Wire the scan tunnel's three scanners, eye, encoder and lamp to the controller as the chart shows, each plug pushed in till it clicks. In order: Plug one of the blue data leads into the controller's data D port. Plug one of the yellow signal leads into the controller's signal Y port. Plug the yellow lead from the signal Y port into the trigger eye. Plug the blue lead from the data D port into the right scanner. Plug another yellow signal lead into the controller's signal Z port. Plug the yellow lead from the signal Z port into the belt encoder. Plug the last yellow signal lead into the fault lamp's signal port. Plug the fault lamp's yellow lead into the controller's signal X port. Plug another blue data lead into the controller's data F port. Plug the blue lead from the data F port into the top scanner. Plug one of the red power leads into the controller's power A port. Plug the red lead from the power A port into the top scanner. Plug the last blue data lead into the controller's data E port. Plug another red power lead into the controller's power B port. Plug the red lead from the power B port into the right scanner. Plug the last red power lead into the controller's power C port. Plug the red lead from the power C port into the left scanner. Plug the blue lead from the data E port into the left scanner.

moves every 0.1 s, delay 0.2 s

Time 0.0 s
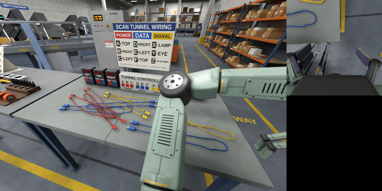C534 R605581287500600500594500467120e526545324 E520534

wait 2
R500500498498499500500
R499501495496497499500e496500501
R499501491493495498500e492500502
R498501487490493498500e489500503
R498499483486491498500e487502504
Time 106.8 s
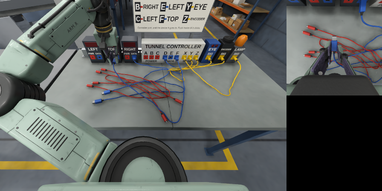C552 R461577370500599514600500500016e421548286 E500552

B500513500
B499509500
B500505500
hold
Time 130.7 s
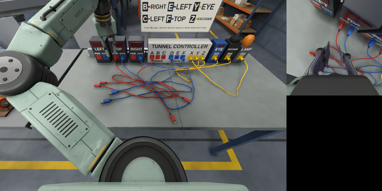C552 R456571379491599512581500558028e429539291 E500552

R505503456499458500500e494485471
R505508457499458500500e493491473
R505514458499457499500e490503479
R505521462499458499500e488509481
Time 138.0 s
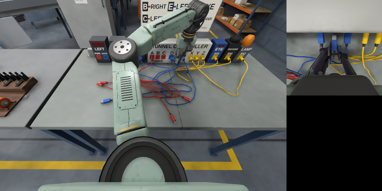C552 R555592395500599514600500500016e485552334 E500552

R500500513504500500500e503496500
R500500514507500500500
R500499512
hold
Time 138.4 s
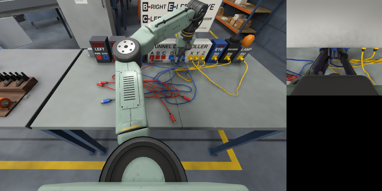C552 R555593399500599516600500500016e486551335 E500552

R501499505502500499500
R501499502501500499500
R501499500500500499500
R500499498499500499500
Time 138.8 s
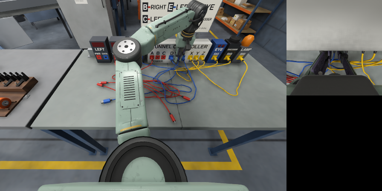C552 R555593400499599516600501500016e487552335 E500552

hold
hold
R501499498499500500511
hold
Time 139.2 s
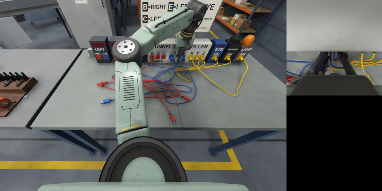C552 R555593400500599516600500500016e486552334 E500552

hold
hold
R499498499
R499487495
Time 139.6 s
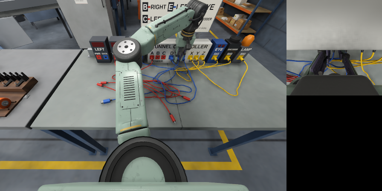C552 R555592399500599515600500499027e487552335 E500552

R500473489500501500500
R500463481500508500500e495481493
R499460474500517501500e490480491
R499461467500528500500e485483491
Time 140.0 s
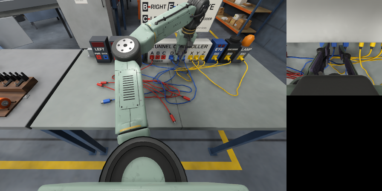C552 R555585396501599515600500498027e486547333 E500552

R500468462499537500500e482490492
R500477457499543500500e479496493
R499483452499545501500e478502495
R499491450499545501500e480507497
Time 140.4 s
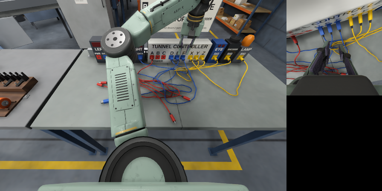C552 R555570382507599514590500457027e478542329 E500552

R500496449499545500500e482511499
R500502449499545500500e483510498
R500506450499544500500e484504495
R500513450499546501500e488508498
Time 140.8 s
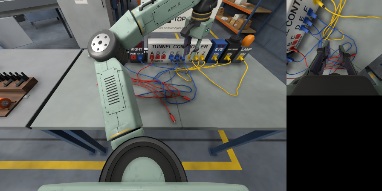C552 R555567362513599508547501412027e470545328 E500552

R500518454499545501500e488507498
R500528457498544501500e490513501
R500535462498541501500e490510499
R501538470498532500500e492512500
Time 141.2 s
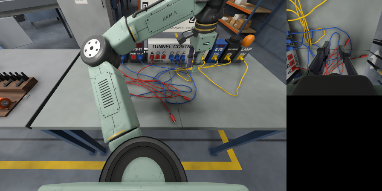C552 R555573342514599500486502401027e464548327 E500552

R500536477499521500500
R500528484499511500500
R500519490
R500509495
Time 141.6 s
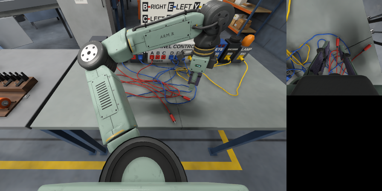C552 R555587330512599493448500415027e462554327 E500552

R500503498
hold
hold
R496511502500499499494
R491521503500498499500
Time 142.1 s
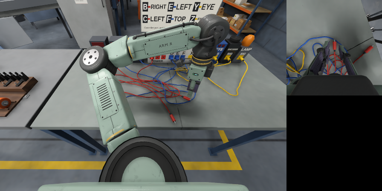C552 R555591329511599493447500415027e461555328 E500552

R491526503500498500500e486512496
R494522502
R498515501500499500500
R499509500
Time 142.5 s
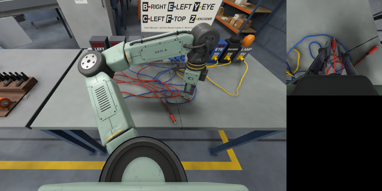C552 R552599330512599493449500414021e457560326 E500552

hold
R500501500
hold
hold
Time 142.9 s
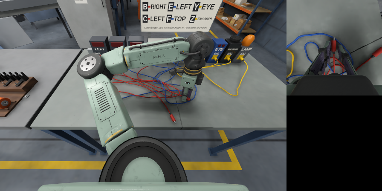C552 R552602330512599493449500414021e456561326 E500552

R500500500500500500479
hold
hold
hold
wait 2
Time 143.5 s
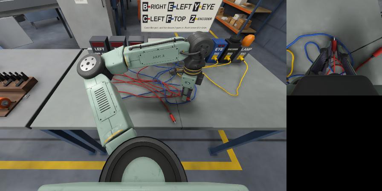C552 R552602330512599493449500414013e456561326 E500552

hold
hold
R500492500
R500478500
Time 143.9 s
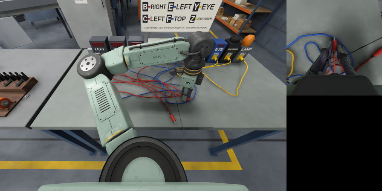C552 R552602330512599493449500414012e457561326 E500552

R500463500500495500500
R499452500500488500500e504470494
R496449508500477500500e499463488
R490455520500467500500e495464484
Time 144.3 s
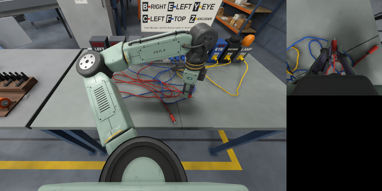C552 R552591330513599494453500412012e458554325 E500552

R484468532499459500500e489471482
R479481542500456500500e488477482
R477492548500455500500e489482484
R476498549501456500500e492493491
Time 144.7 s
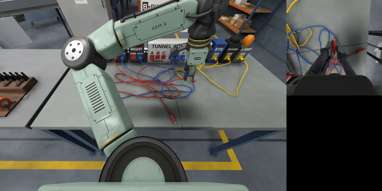C552 R547575339514599500501499400012e454542318 E500552

R475501550501455500500e496501498
R476504549501456500500e499500499
R476507550500455500500e503495499
R477509549501455500500e505503505
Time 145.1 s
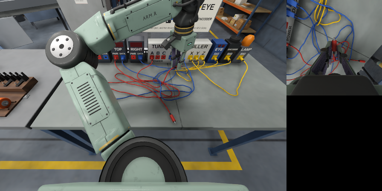C552 R537574359512599508560499420012e452540316 E500552

R478515548501456501500e508509510
R479522546501458501500e509509511
R483528541501466501500e509508509
R489530532501478500500e507510509
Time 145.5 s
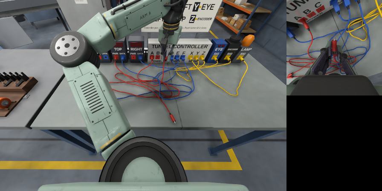C552 R527579379504599513596500471012e455542319 E500552

R495529523501488500500
R498522514501495500500
R500514507
R501506504
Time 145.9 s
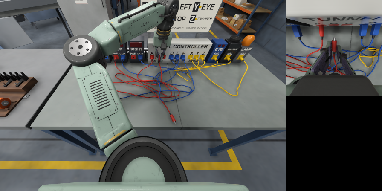C552 R523590391500599514600500500012e458546323 E500552

R501502503
hold
hold
hold
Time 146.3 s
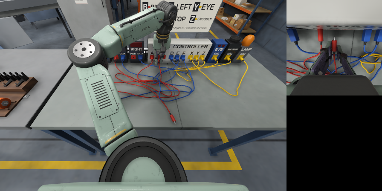C552 R523593393500599515600500500012e458547323 E500552

R500499505
R501499509
R501500511
R500501510
R499500510
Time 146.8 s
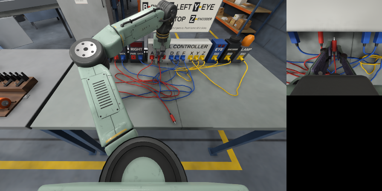C552 R524592395500599515600500500012e460548325 E500552

R500500510501500500500
R501500511504500500500
R501499513507500500500e499496498
R501499512
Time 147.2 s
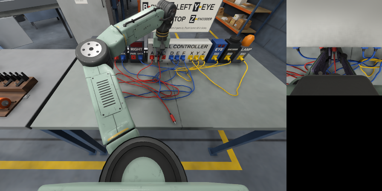C552 R523593399500599514600500500012e462549326 E500552

hold
R501498504502500499500
R501498501500500499500
R501498499499500499500
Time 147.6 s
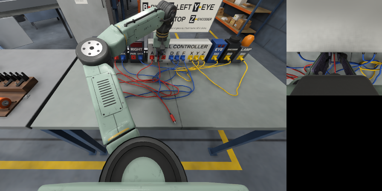C552 R523593401499599517600501500012e462548326 E500552

R501498498499500500500
R501498498499500500500
hold
hold
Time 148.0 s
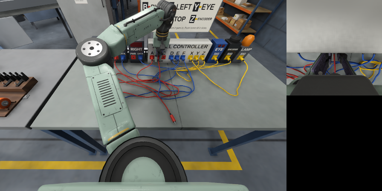C552 R523593400500599516600500501012e462548326 E500552

R501498498499501499515
hold
R500499498500500500500
hold
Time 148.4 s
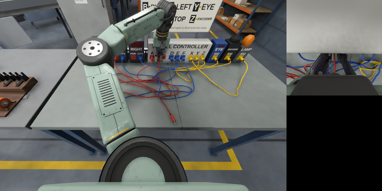C552 R523593400500599515600500500016e462548326 E500552

hold
hold
R500492497
R500479491500501500500
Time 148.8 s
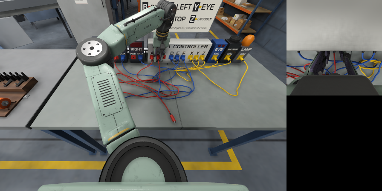C552 R523593400500599515600500500028e462548326 E500552

R501464483500506500500e497482491
R501455475500513500500e494478487
R502452468500524500500e491480486
R503454464499535500500e489487487
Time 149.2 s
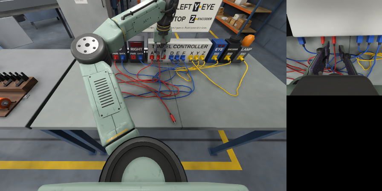C552 R524580393501599515600500491028e461542322 E500552

R504460458499542500500e486492488
R504470451499545500500e483499489
R504481446499546500500e481505490
R505489443499546501500e483510493
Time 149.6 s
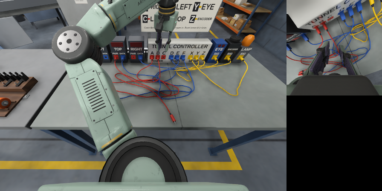C552 R525563376509599513581500441028e454538317 E500552

R505493441499546501500e485513496
R505497441499546500500e486510495
R505500441499546500500e488505493
R506501441499546501500e491501493
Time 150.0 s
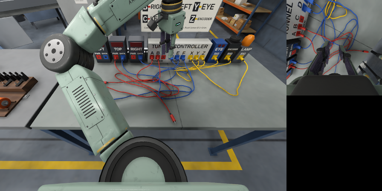C552 R527560352514599505528501404028e447542314 E500552

R506504442498546501500e493501495
R506508441498547501500e496507501
R506516443499546500500e497508501
R506524447499546500500e499512505
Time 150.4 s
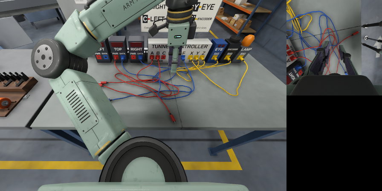C552 R530561328513599496465501406028e444543312 E500552

R505534453498546500500e499512505
R505543461498545500500e500515507
R504548470499538500500e500515506
R503546477499528500500e500519508
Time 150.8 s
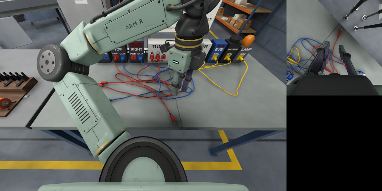C552 R532574309507599489416500445028e443547313 E500552

R502535484499516500500e500517507
R501526488
R500514494
R500506497
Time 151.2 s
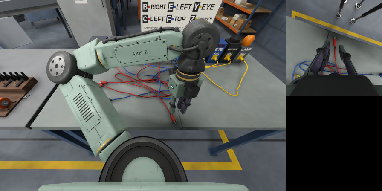C552 R533589302504599487404500471028e444553316 E500552

hold
hold
hold
R498511504
R497521508500499500500
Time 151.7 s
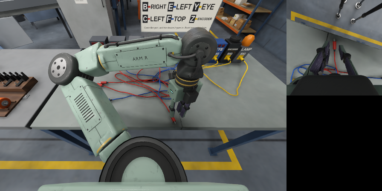C552 R533591301504599487405500470028e443554316 E500552

R497525508
R498521505e494510498
R499515502
R499509501501499500500
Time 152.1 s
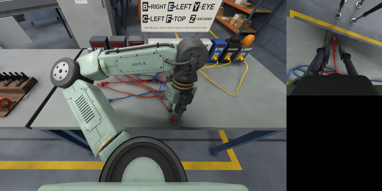C552 R532598304504599486405500469028e441560316 E500552

R500504500
hold
hold
R500500500500500500472
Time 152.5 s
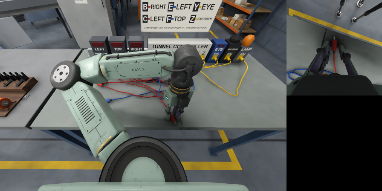C552 R531602304504599487405500469028e441561315 E500552

hold
hold
hold
hold
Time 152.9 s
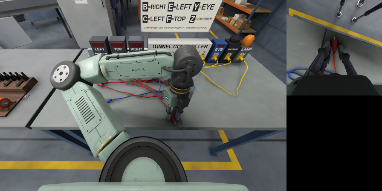C552 R531602304504599487405500469015e441561315 E500552

hold
hold
hold
R500498500
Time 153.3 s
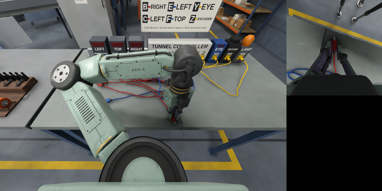C552 R531602304504599487405500469013e441561315 E500552

R500486500
R500471500500499500500
R500456500500493500500e502473494
R499448501499485500500e499465487
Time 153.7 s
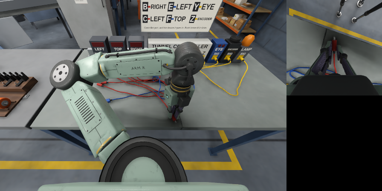C552 R531596304505599487405500468012e441558315 E500552

R495446507499474500500e493463479
R490451516499465500500e488466472
R482464531500460500500e483474467
R475478543500458500500e481482466
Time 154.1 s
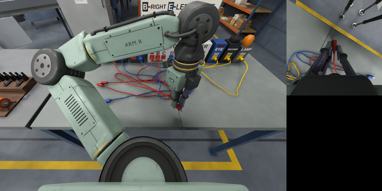C552 R529575307509599489421500439012e439544307 E500552

R471490550500457500500e482488469
R471496551500457500500e486489473
R470500551501457501500e491489477
R470501551501458501500e494500490
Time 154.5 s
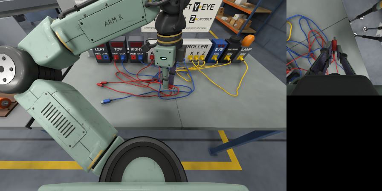C552 R519569325514599495469499405012e432539295 E500552

R470501552501458501500e497501496
R471502552501457500500e500498498
R471502552501457501500e501501503
R471503550501458501500
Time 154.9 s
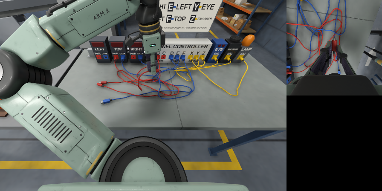C552 R507569346514599503528499404012e431537292 E500552

R472507551501458500500e506500509
R471509551501457500500e506505513
R473515549501458501500
R474521548501459501500
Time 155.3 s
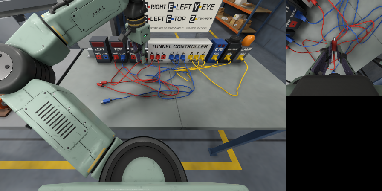C552 R495571367510599510578499437012e433539296 E500552

R477528545501461501500e509510518
R480533541501465500500e507519521
R487535533501475500500
R493531524501486501500
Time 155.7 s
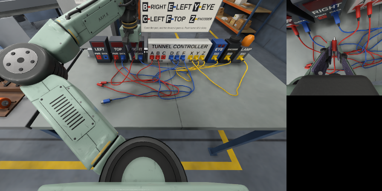C552 R485581385503599513599499487012e436543303 E500552

R498525515501494501500
R500516509
R500508506
R500503505
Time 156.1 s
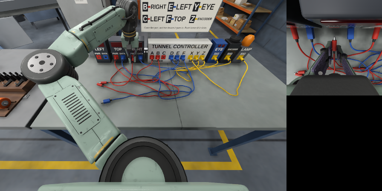C552 R483592392500599514600500500012e438548308 E500552

hold
hold
hold
R500500504
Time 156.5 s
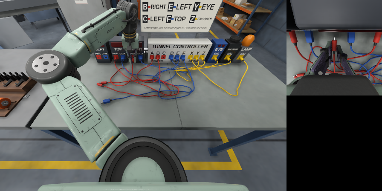C552 R483592394500599514600500500012e438549308 E500552

R500501508
R500501510
R500500509
R500500509
R500500510501500500500
